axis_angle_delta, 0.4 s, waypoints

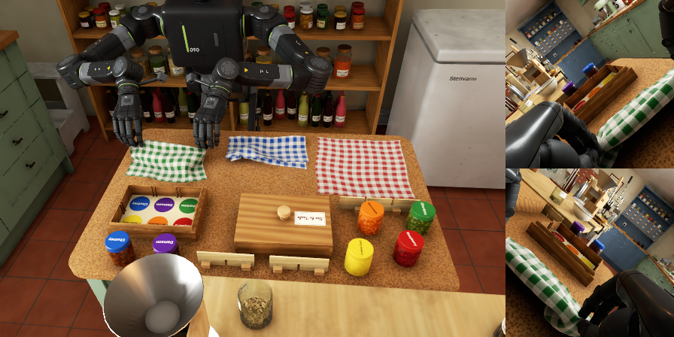R 604 -108 915, 35 8 -93, 91 21 36, 0, tips 17 44 122, 23 59 126, 3 56 125, -12 52 122, -28 53 109. L 604 85 914, 35 -8 -93, -91 21 -36, 0, tips 16 -49 119, 22 -53 125, 4 -52 124, -13 -48 122, -28 -50 109. Base. Camera 1470 339 1590, -75 -10 -66, -10 99 -3

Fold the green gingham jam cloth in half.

right position: -2.7 0.1 -1.5; rotation: 0.55 -0.83 0.04 0.6; thumb: 0.2 2.2 -1.2; index: -0.3 -1.8 -0.7; middle: 0.1 -0.8 -0.4; ring: 0.0 0.2 0.0; little: 0.0 0.2 0.0
left position: -2.8 0.0 -1.4; rotation: -0.24 -0.97 -0.02 4.5; gripper: 0.0; thumb: 0.2 -1.5 -0.8; index: -0.2 1.5 -0.7; middle: 0.0 0.5 -0.3; ring: 0.0 -0.1 0.0; little: 0.0 -0.1 0.0
base: 0.0 0.0 0.0
